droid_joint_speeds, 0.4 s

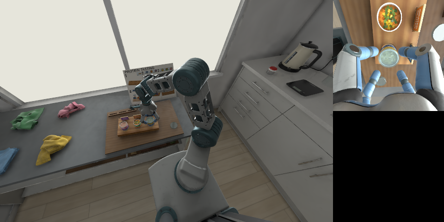R joints 43 -81 21 112 0 48 89, 469 109 117, 0 0 -100, 63 -78 0, 70, tips 0 -45 157, 44 0 157, 0 44 157, -44 0 157. Torso joints 579. Base. Camera 11 140 764, 58 -20 -79, -32 -95 0

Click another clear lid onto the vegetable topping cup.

[0.37, -0.07, -0.32, 0.44, 0.00, -0.12, -0.31, 0.56, 0.000, 0.000, 0.000, 0.000, 0.000, 0.000, 0.000, 0.000, 0.000, 0.000, 0.000, 0.000, 0.000, 0.000, 0.000, 0.000]
